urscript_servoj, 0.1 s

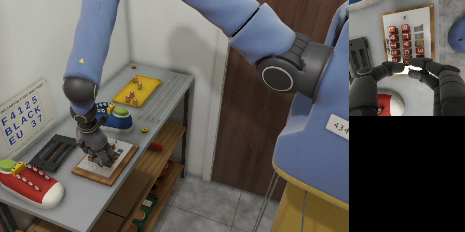R joints -19 127 -27 122 -45 5 26, 391 -720 889, -17 -17 -97, -12 98 -16, 9, tips 0 -17 159, 15 16 160, -15 14 159. Torso joints 688. Base. Camera 856 -39 1670, -64 -47 -60, -61 80 2
servoj([-0.3388, 2.2252, -0.4742, 2.1259, -0.7914, 0.0929, 0.4550])
rq_move(239)
set_thumb([0.000, -0.017, 0.159])
set_index([0.015, 0.016, 0.160])
set_middle([-0.015, 0.014, 0.159])
set_torso([0.688])
set_base([0.000, 0.000, 0.0000])

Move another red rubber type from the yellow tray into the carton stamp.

servoj([-0.3542, 2.2147, -0.4656, 2.1224, -0.7935, 0.0829, 0.4604])
rq_move(245)
set_thumb([0.000, -0.015, 0.158])
set_index([0.015, 0.013, 0.159])
set_middle([-0.015, 0.013, 0.159])
